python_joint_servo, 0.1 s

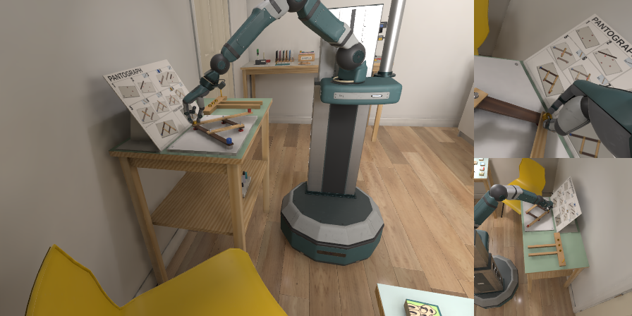R joints 63 43 88 8 0, 376 -599 854, 2 -6 -100, 45 -89 6, 4, tips 12 33 124, 16 60 126, 7 44 71. Torso joints 556. Base. Camera 1284 -164 1174, -85 -25 -46, -25 97 -7
arm.servo_j([1.108, 0.757, 1.535, 0.143, -0.005])
arm.gripper.move(0.004)
arm.move_thumb(0.012, 0.033, 0.124)
arm.move_index(0.016, 0.060, 0.126)
arm.move_middle(0.007, 0.044, 0.071)
torso.move(0.556)
base.move(0.000, 0.000, 0.000)

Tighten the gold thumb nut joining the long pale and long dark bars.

arm.servo_j([1.107, 0.758, 1.536, 0.140, -0.003])
arm.gripper.move(0.010)
arm.move_thumb(0.016, 0.028, 0.124)
arm.move_index(0.016, 0.064, 0.126)
